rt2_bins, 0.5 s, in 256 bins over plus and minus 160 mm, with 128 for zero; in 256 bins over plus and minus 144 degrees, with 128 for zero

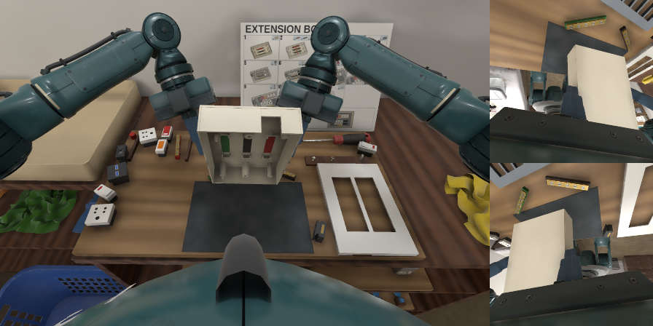R 440 -91 165, -52 31 -80, -19 -95 -24, 0. L 441 80 171, -53 -32 -79, 18 -95 26, 0. Base. Head 0 49. Camera 107 0 505, 66 0 -75, 0 -100 0

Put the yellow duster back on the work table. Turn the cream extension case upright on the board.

0 124 93 109 128 141 128 255 125 93 110 128 141 128 255 128 128 128 128 128
